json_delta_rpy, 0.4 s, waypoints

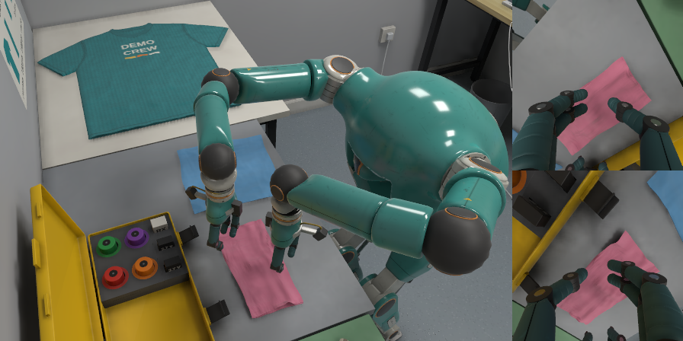R 550 -14 856, 0 1 -100, -78 -63 -1, 28, tips 0 -23 145, 12 22 146, -12 22 147. L 461 99 855, 1 0 -100, 77 64 0, 28, tips 0 23 145, 12 -22 147, -12 -22 146. Base. Camera 790 581 1689, -34 -63 -70, -88 48 0

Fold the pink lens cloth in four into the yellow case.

{"right": {"position": {"x": -2.2, "y": 31.4, "z": -6.5}, "rotation": {"roll": 0.2, "pitch": 0.5, "yaw": 25.9}, "thumb": {"thumb_x": 0.0, "thumb_y": 0.0, "thumb_z": -0.1}, "index": {"index_x": 0.0, "index_y": 0.0, "index_z": -0.1}, "middle": {"middle_x": 0.0, "middle_y": -0.1, "middle_z": 0.1}}, "left": {"position": {"x": -15.1, "y": -28.9, "z": -6.4}, "rotation": {"roll": -0.8, "pitch": -0.7, "yaw": 26.1}, "grip": 0.22, "thumb": {"thumb_x": 0.0, "thumb_y": -0.3, "thumb_z": -0.1}, "index": {"index_x": 0.0, "index_y": -0.1, "index_z": 0.1}, "middle": {"middle_x": 0.0, "middle_y": -0.1, "middle_z": 0.0}}}
